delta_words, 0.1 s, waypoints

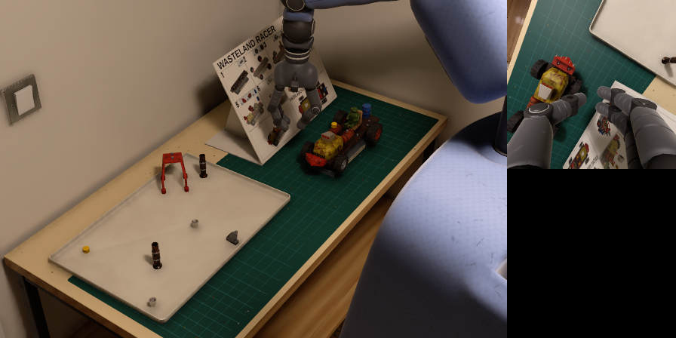R 93 1010 1575, -2 100 -2, -99 -2 16, 17, tips 0 -20 177, 15 19 178, -15 19 178. Base. Camera 1151, -1 59 80, 100 1 0

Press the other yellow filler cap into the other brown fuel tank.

R left 67 down 7 near 46 ccw 9 open 1t500499500i500501500m500501500 B500500500
